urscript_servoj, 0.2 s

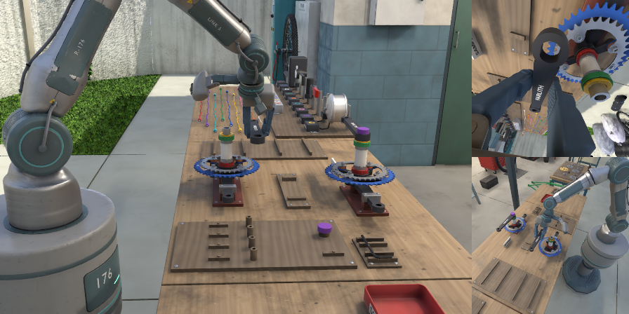R joints -44 24 106 32 43 -84, 378 458 146, -10 40 -91, -96 -27 -1, 30. Torso joints 159. Base. Camera 680 -838 513, -24 92 -32, 97 26 0
servoj([-0.7666, 0.4159, 1.8430, 0.5598, 0.7419, -1.4666])
rq_move(170)
set_torso([0.159])
set_base([0.000, 0.000, 0.0000])

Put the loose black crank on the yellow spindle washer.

servoj([-0.8299, 0.3552, 1.8566, 0.5372, 0.7616, -1.3770])
rq_move(255)
